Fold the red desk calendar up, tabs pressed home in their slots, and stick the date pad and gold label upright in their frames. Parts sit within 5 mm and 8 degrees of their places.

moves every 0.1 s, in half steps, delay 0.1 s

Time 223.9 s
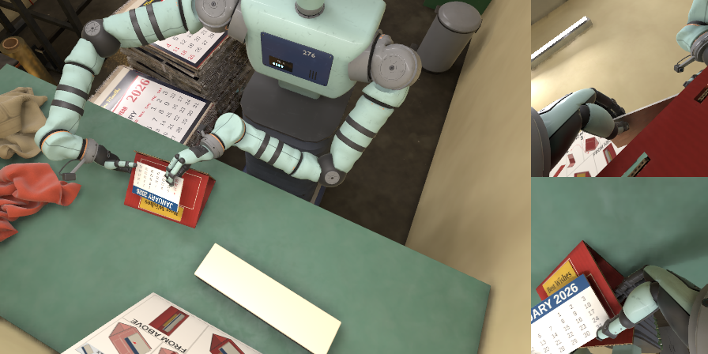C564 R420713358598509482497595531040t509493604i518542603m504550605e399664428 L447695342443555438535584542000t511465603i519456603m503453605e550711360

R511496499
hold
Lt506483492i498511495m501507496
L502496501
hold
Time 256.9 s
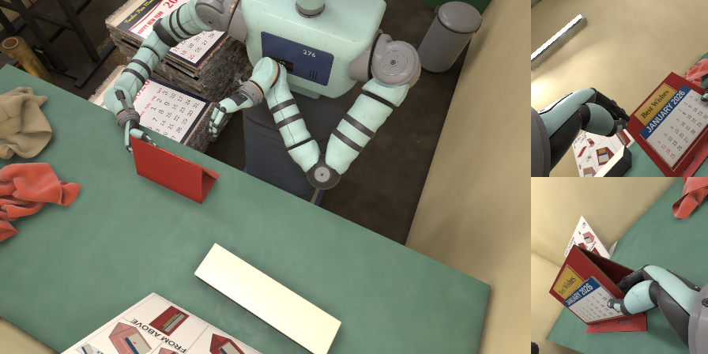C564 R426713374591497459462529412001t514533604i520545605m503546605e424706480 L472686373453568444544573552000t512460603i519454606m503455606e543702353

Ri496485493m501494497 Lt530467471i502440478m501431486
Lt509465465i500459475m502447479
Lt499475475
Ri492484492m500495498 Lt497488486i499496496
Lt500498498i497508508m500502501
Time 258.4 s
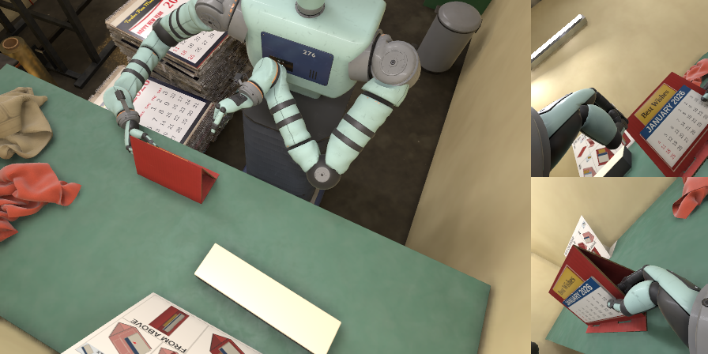C564 R426713374591497459462529412001t514532604i518545606m504546605e424706480 L472686373453568444544573552000t520462569i514459605m505463562e543701353

Ri501488495 L477514464508498494500t498500499
L475514459509500492500e505470470
L475514459511500493500t499500499e503466470
R502500501i499486494 L478514462511500493500e503472476
L484512470506500495500e504478480
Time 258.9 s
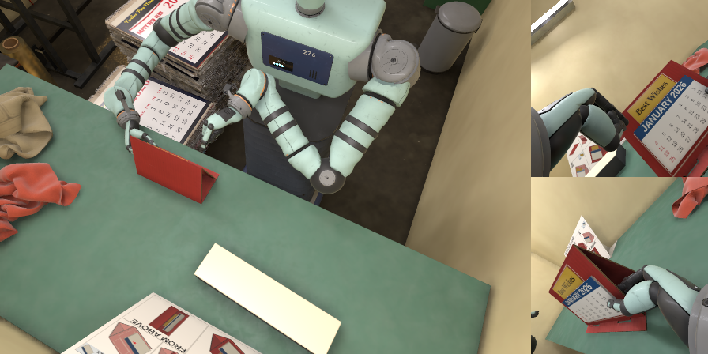C564 R426713374591497459462529412001t515532604i519545606m504546605e424706480 L465691363458575449548566558000t518463568i514459605m505463562e544696347

L489510476502500499500e505480483
Rt499522490i494484492 L491508481
L494506484
L500504492
Ri499487494 L502500499
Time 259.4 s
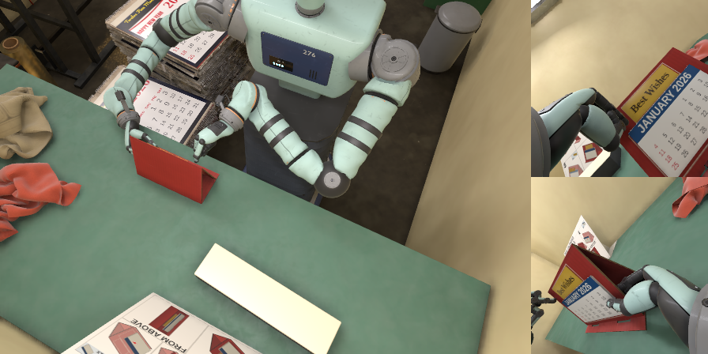C564 R426713374591497459462529412001t515532604i518545605m504546605e424706480 L461695356460577451549563560000t518463567i514459605m505463562e546691343

hold
hold
Ri497486493
L502498501
Rt499522490i495485493 L502502499
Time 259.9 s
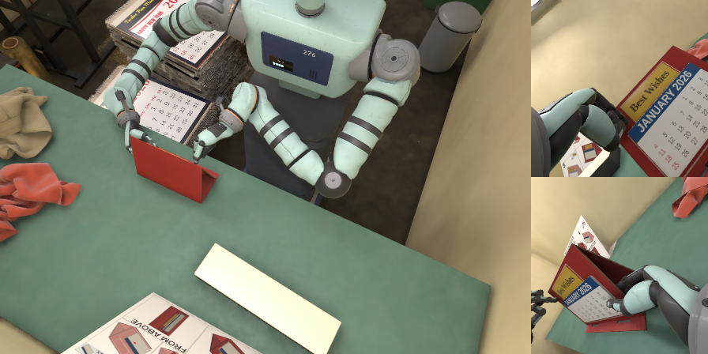C564 R426714374591497459462529412000t516532604i522544605m504546605e424706480 L461695356460578451549563560000t518463567i514459605m505463562e546691343

L501504498
L502506501
L504506501
L504504501
L501504502
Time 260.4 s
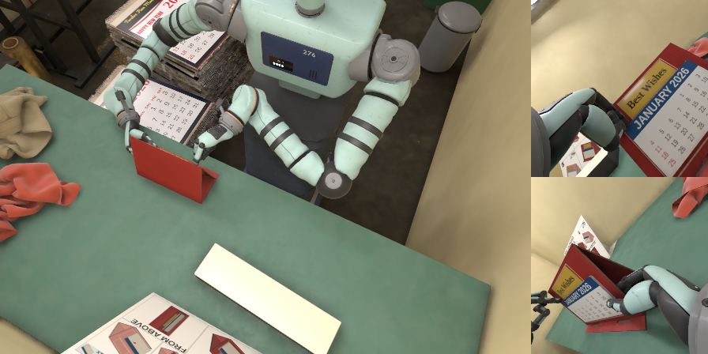C564 R426713374591497459462529412000t516532604i521545605m504546605e424706480 L461697356460577451549563560000t518463567i514460605m505463562e546691343

L501504502
L503504503
L504504501
L502504501i500501500
L502504499
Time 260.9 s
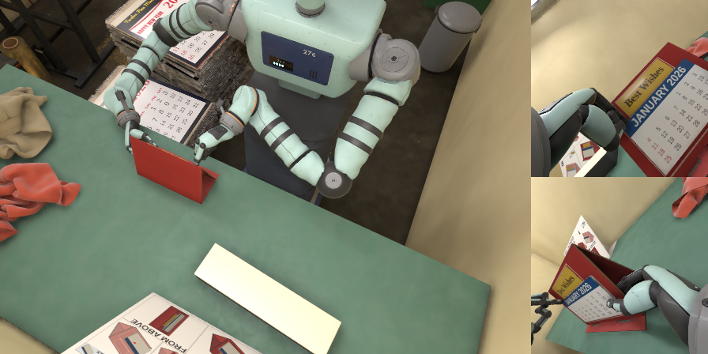C564 R426713374591497459462529412001t516532604i521545606m504546605e424706480 L461698356459577451549563560000t518463567i514459605m505463562e547692343

L502506499
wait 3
L501506498
Li501503499
L501508496
Rt498522490 L499510496
